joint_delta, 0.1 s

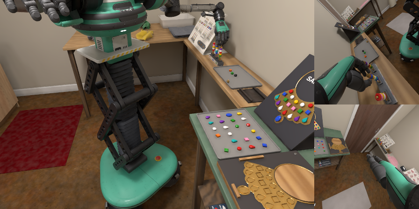R joints 66 111 -33 127 103 -76 25, 342 -377 1263, 0 0 -100, 100 0 0, 30, tips 55 104 74, 27 143 97, 5 153 102, -18 145 97, -40 123 85. L joints -43 51 64 58 98 -94 -102, 110 690 918, 0 0 -100, -79 62 -1, 15, tips 14 -31 124, 22 -63 126, 4 -59 124, -13 -56 122, -27 -57 109. Torso joints 353. Base. Camera 799 -507 1334, -62 57 -55, 70 72 -4

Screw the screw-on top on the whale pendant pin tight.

R500499502499501498500499t500500500i500500500m500500499r500500500l500500500 L463421544610490604676511t501506500i499496499m500493501r500491500l500489500 T499 B500500500
